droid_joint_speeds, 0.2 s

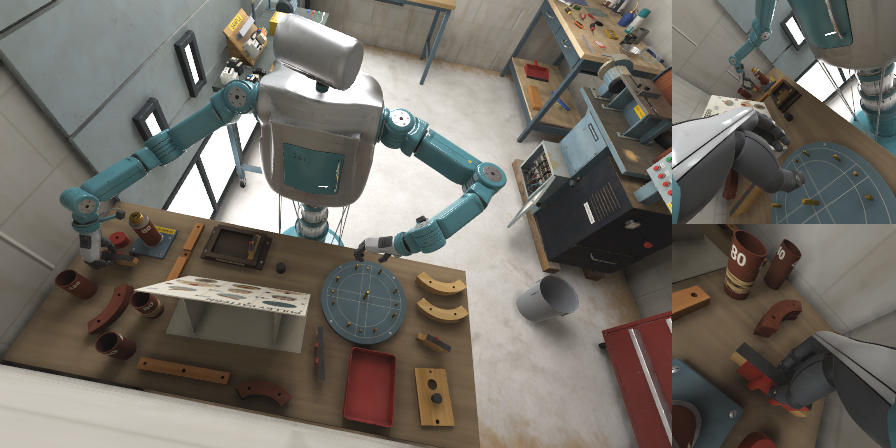R joints 38 51 -10 54 57 -69 -24, 492 -578 923, -21 0 -98, 98 1 -21, 13, tips 15 31 124, 21 59 126, 4 60 125. L joints 78 70 -77 113 113 -66 -54, 381 243 1062, 0 0 -100, 0 100 0, 44, tips 16 -18 124, 21 -77 126, 4 -76 125. Torso joints 387. Base. Camera 827 110 1877, -55 1 -83, -16 98 11

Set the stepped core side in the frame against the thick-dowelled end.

[0.12, 0.21, 0.05, 0.40, 0.04, -0.44, 0.24, 0.99, 0.000, 0.000, 0.000, 0.000, 0.000, 0.000, 0.000, 0.000, 0.000, 0.00, 0.00, 0.00, 0.00, 0.00, 0.00, 0.00, 0.55, 0.000, 0.000, 0.000, 0.000, 0.000, 0.000, 0.000, 0.000, 0.000, 0.000, 0.000, 0.000, 0.00]
